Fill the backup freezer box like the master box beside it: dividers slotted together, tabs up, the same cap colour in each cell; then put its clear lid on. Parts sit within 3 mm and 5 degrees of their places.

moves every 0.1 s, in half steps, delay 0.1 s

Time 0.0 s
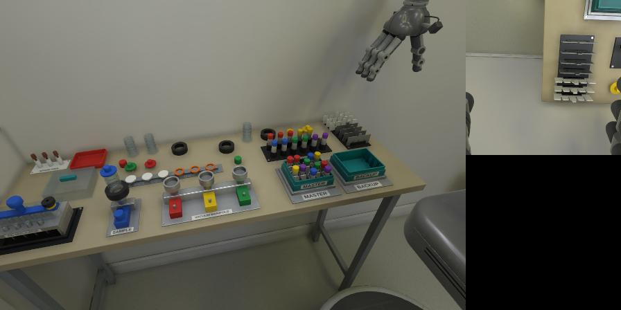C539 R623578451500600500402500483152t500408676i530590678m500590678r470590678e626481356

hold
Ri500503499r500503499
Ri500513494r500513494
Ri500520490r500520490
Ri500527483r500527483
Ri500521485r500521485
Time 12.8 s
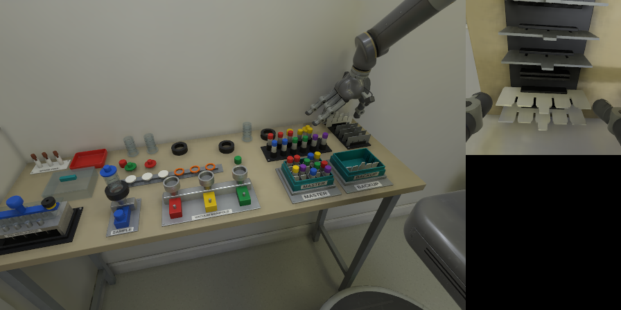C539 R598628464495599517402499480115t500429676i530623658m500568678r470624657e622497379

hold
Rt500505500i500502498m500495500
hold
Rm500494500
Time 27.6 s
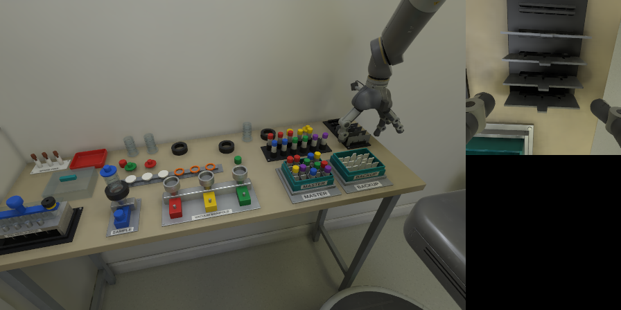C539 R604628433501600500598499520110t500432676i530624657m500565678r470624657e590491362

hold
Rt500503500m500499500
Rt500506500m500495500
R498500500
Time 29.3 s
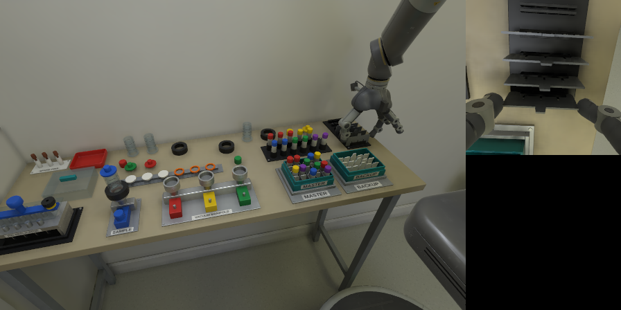C539 R604628433501600500598499519083t500442676i530625656m500549677r470624657e590491362

R500464498t500506500i500493506m500491500r500493506
R491444483500480500500i500492506r500492506
R476436465500456500500i500492506r500492506
R467446452500438500500t500506500i500492506r500492506
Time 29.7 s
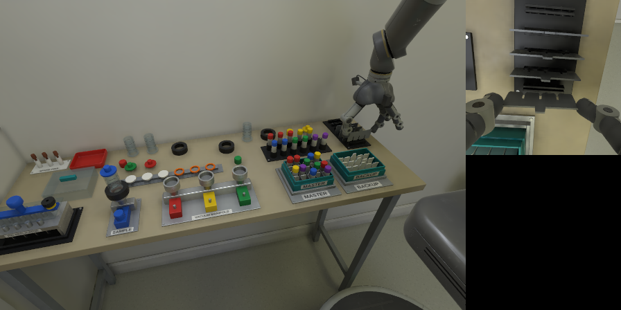C539 R603621431501600500597499525082t500443676i530617663m500548678r470617663e592487356

R463468444498428498500i500492505m500492499r500492505
R461486442498426498500i500492505r500493504
R459496441498424500500i500493504r500494503
R462498440498424500500i500493504r500494503
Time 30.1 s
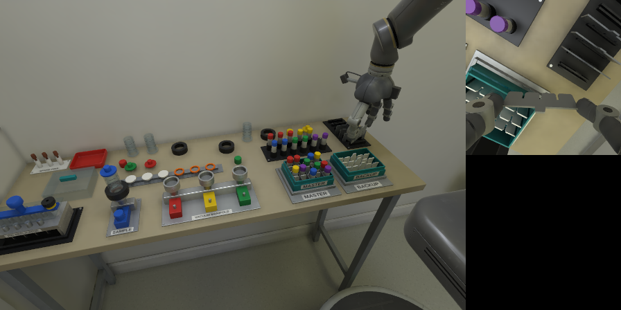C539 R595613419501600501571498571082t500443676i530607670m500548678r470606670e600479344

R461500442500426500500
R461502442498426500500
R461504442498426500500
R467506450498436502500
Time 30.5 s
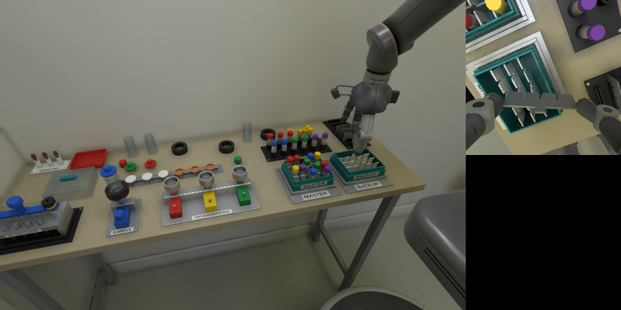C539 R587613406501600502519498598082t500443676i530601674m500548678r470601673e606475336

R476510463498452502500
R485508479500472500500
R494504492
hold
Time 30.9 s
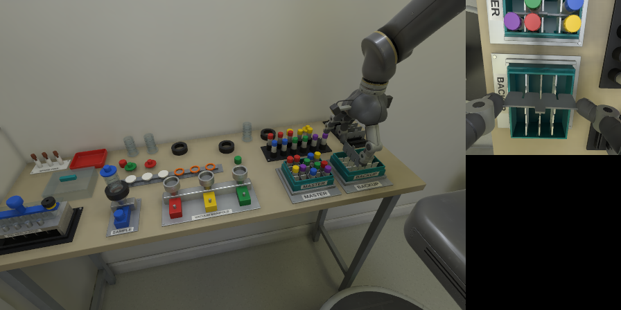C539 R581614398500600502481498598082t500443676i530600674m500548678r470601673e608474333

hold
R500510502
R500520504498502500500
R500524504
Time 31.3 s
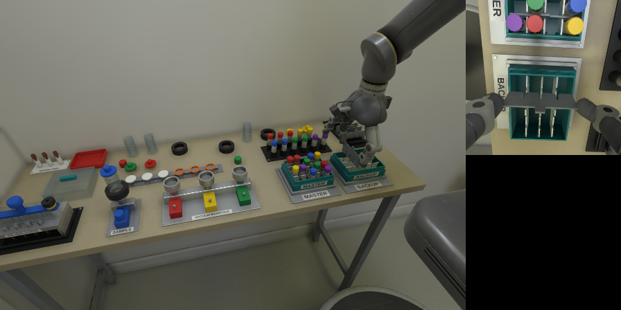C539 R581615397500600502481498598082t500443676i530600674m500548678r470601673e607475333

R502524502
R502522498
R500520500
R500514500
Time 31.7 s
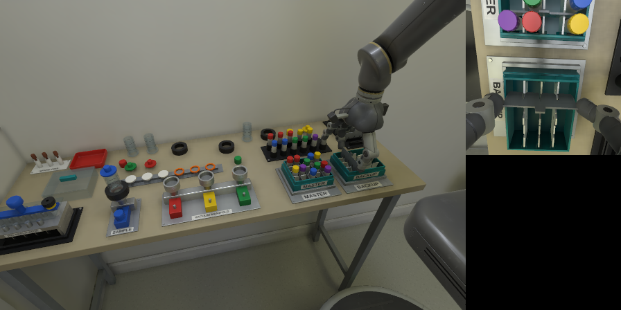C539 R581621398500600501482499598082t500443676i530600674m500548678r470601673e603476337

hold
hold
hold
hold
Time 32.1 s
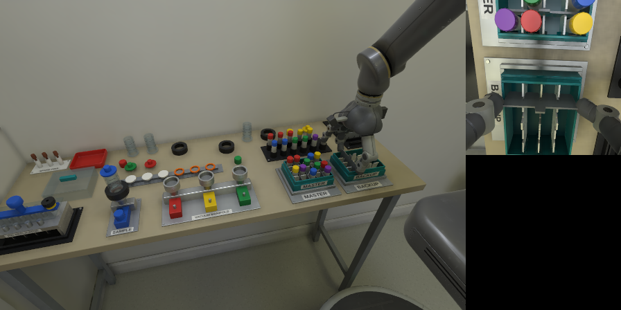C539 R581622398500600501482499598082t500443676i530600674m500548678r470601673e602477338

Rt500505500m500493499
R500498500t500502500m500497500
Rt500499500m500501500
Rt500498500m500502500
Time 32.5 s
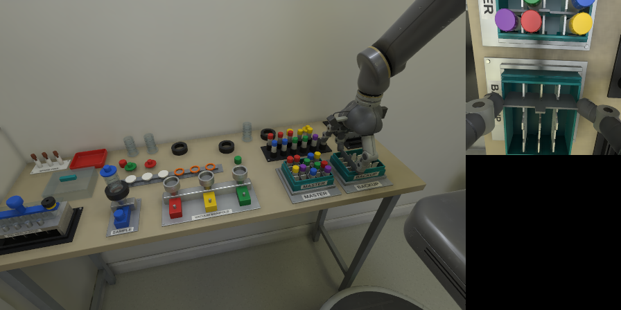C539 R581622398500600501482499598083t500443676i530600674m500549678r470601673e603477338

Rt500497500m500503500
Rt500496500m500504500
Rt500496500i500509495m500507500r500509495
Rt500499500i500516490r500515491
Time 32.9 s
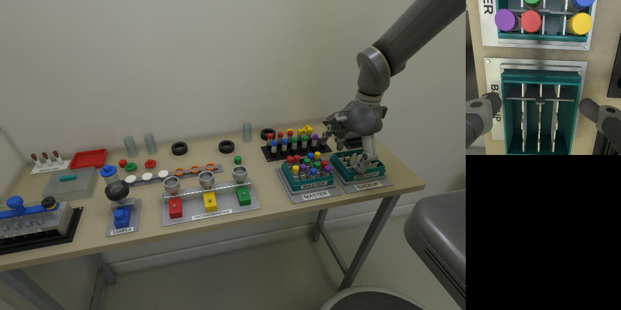C539 R581622398500600501482499598090t500439676i530601674m500552678r470601673e603477338

Rt500501500i500516489r500518488
Rt500502500i500514490r500514490
Ri500510492r500509493
hold
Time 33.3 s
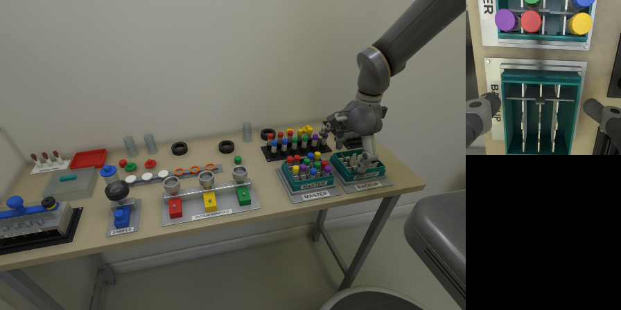C539 R581622398500600501482499598094t500439676i530620661m500557678r470621660e603477338

R500498500r500502498
R506486508500508502500
R511468521500522504500i500501499
R522468539500544504500r500503497
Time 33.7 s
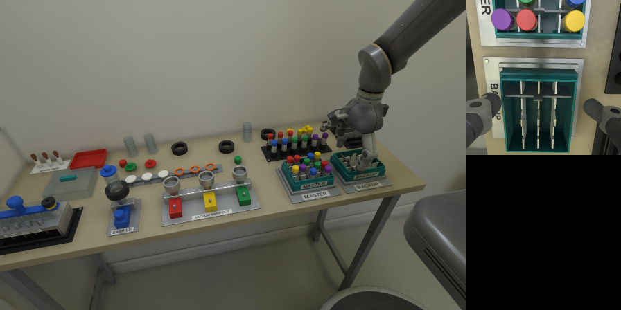C539 R581620399499600501486499599094t500440676i530624658m500557678r470622659e603476338

R533482558500564506500
R538494568502574508500e486510525
R540498569504576508500
R538498568506576508500
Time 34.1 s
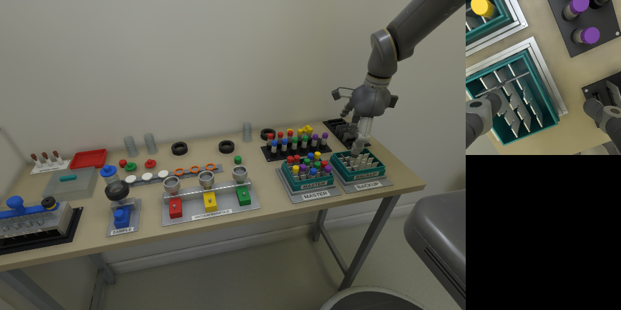C539 R589616412495600503535499594094t500440676i530624657m500557678r470622659e604477340

R538500568506576506500
R538504568506576506500
R536508566508574504500
R534522564510572503500
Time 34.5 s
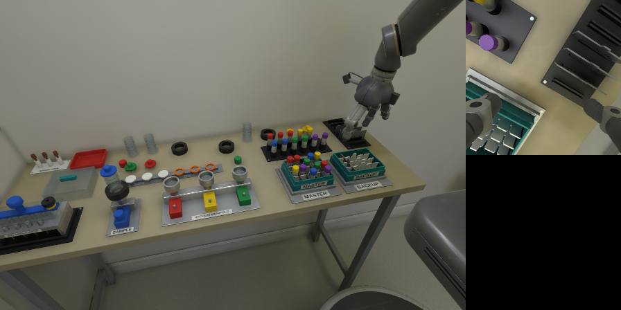C539 R597617428493599510582500557094t500440676i530625657m500557678r470622659e600480347

R530540560510566503500
R522548539506544500500
R511546517504518500500
R502530502
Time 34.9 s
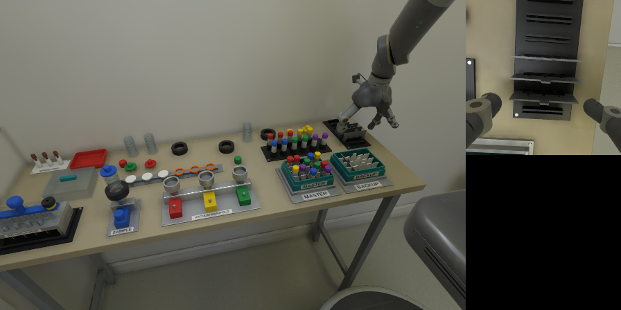C539 R603625439498599516598499520094t500440676i530625657m500557678r470622659e592487357

hold
hold
R500500498
hold
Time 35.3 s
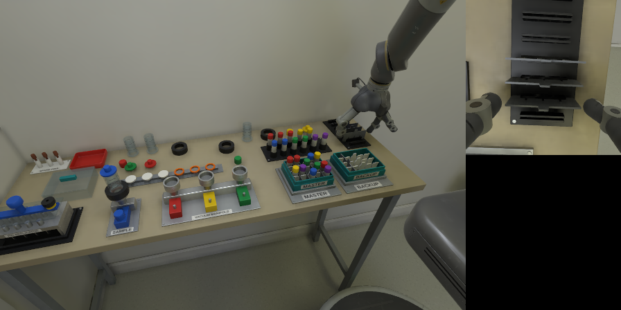C539 R603628439498598517598499519094t500440676i530625657m500557678r470622659e592489359

Rt500505500m500495500r500503498
hold
Rm500495500
Rm500495500
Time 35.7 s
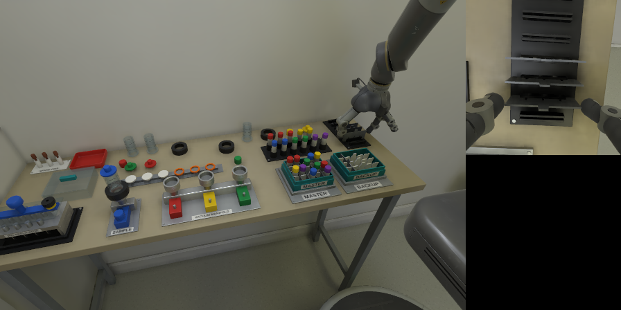C539 R603628438498598517598499519086t500443676i530625657m500553678r470624658e592489359

Rt500504500m500495500
Rt500501500m500499500
Rt500503500i500498502m500495500r500498502
Rt500505500i500493506m500492499r500493506
R500492500i500493506r500493506
R500474500t500506500i500492506r500492506
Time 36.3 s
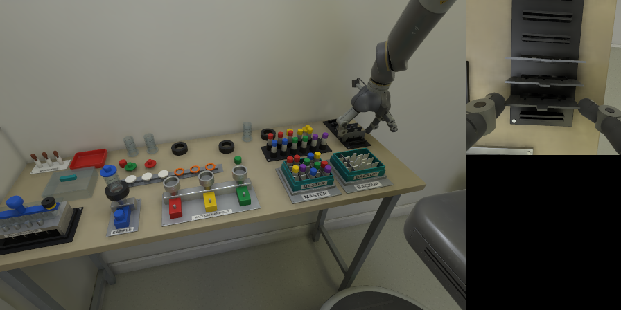C539 R603628438498598517598499519082t500444676i530621661m500550678r470621660e592489359

R496454492500492500500i500492506r500492506
R488440471500468500500i500492506m500493500r500492506
R483438453500446498500t500506500i500492505r500492505
R478458439498434500500i500493505r500492505
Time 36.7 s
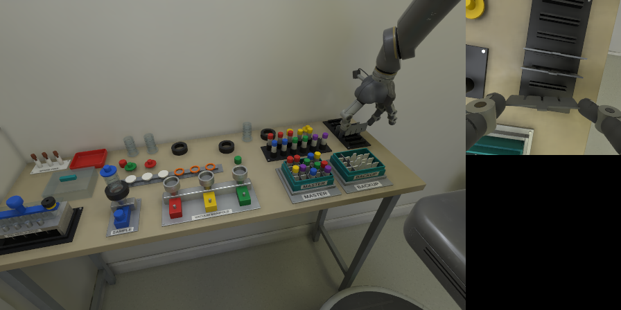C539 R601617434495598517593499536082t500445676i530611668m500550678r470611668e596483352

R474478434498428500500i500494504r500493504
R474492434498424500500i500495503r500493504
R474498434498424500500i500499500
R474500434498424500500i500499500m500492499
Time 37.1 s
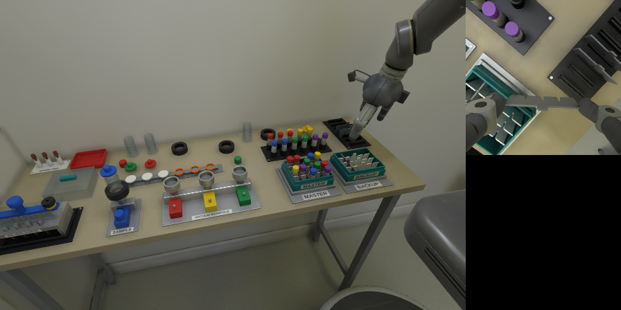C539 R595612420487598512560498580082t500445676i530604673m500551678r470602673e607476341

R472502434498424500500i500498501
R472502434498424500500
R476504438498430502500i500497501
R481508451498444502500
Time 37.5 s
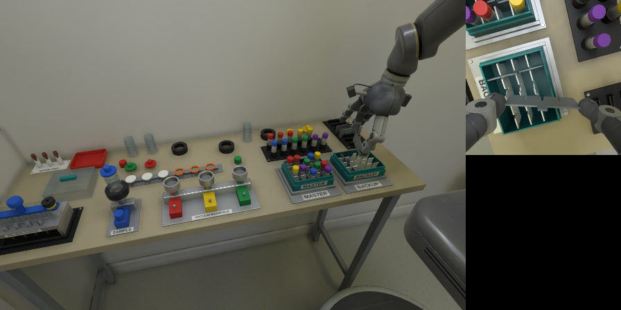C539 R589613405483599503505498600082t500445676i530602673m500550678r470601674e613474335

R486510465498462500500
R493506484500482500500
R498502496
R502500500498500500500
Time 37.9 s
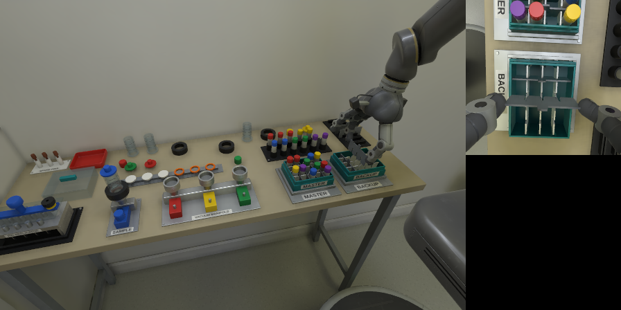C539 R587614398483599499481498598082t500445676i530600673m500550678r470601674e614474334

hold
hold
R500510500
R500522500498500500500
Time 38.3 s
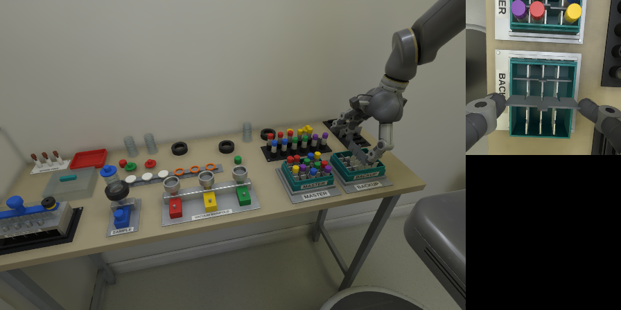C539 R587615398483599498481499598082t500445676i530600673m500550678r470601674e613474334

R500526500
R500524500e483508517
R502522500e483508515
R500522500
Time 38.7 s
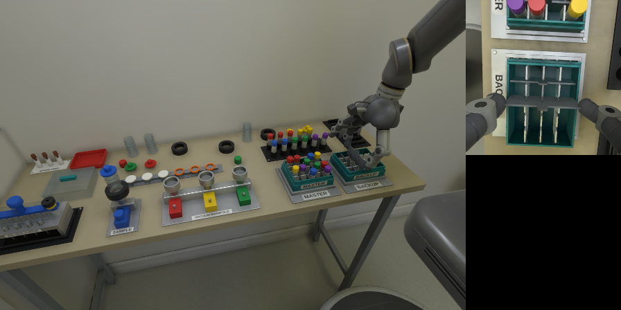C539 R587620398483599497481500598082t500445676i530600673m500550678r470601674e610475339

R500514500
hold
hold
hold
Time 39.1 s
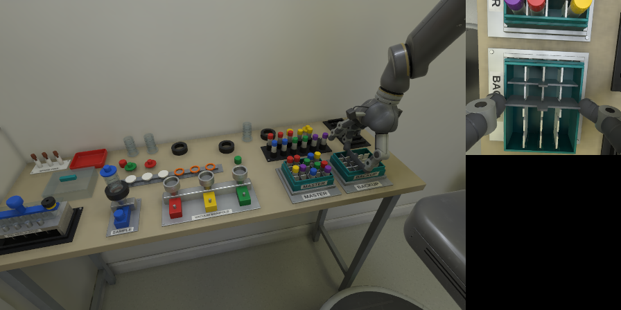C539 R587623398483599497481500598082t500445676i530600673m500550678r470601674e608476341

Rt500504500m500494500
Rt500501500m500498500
Rt500499500m500501500
Rt500498500m500502500
Rt500496500m500503500
R500498500t500495500m500504500
Rt500497500i500512493m500505500r500512493
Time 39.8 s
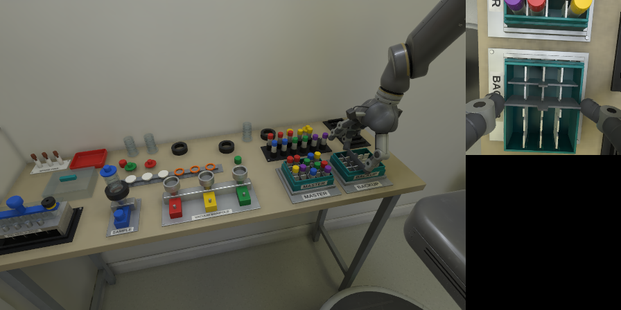C539 R587622398483599497481500598086t500443676i530600673m500553678r470601674e608476341

Ri500518489r500516490
Ri500518488m500502500r500516489
Ri500512491r500513490
R500498502500502500500i500507494r500509493
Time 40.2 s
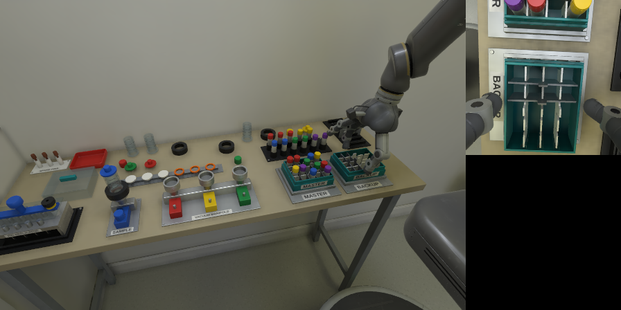C539 R587622398483599497481500598093t500441676i530616664m500557678r470615665e609476341

R505486514500514500500i500505496
R510476531500528498500r500502498
R517480551500550494500
R520490569500568492500r500501499
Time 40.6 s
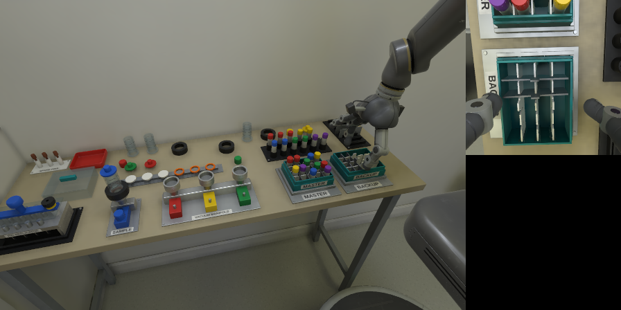C539 R588619402483599499492500600093t500441676i530625657m500557678r470624658e609476340

R521498577498574492500r500504496
R523500580498576492500
R523500580499576490500
R523500578496574492500e439534542
